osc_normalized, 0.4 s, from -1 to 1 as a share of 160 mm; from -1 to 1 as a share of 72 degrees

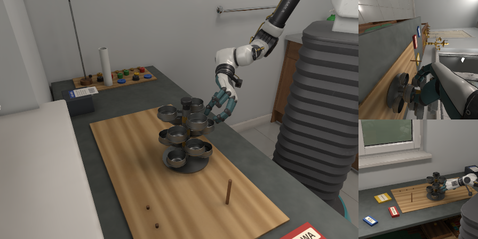R 494 -305 907, 70 -28 -66, 44 89 9, 39, tips 15 20 125, 23 74 126, 6 74 125, -10 40 66, -21 39 60. Base. Camera 1136 -1 1320, -71 -48 -52, -56 83 0

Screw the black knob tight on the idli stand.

[0.049, 0.006, 0.287, 0.027, 0.067, -0.002, 0.19, 0.000, 0.000, 0.000, 0.000, 0.000, 0.000, 0.000, 0.000, 0.000, 0.000, 0.000, 0.000, 0.000, 0.000, 0.000, 0.000, 0.000, 0.000]
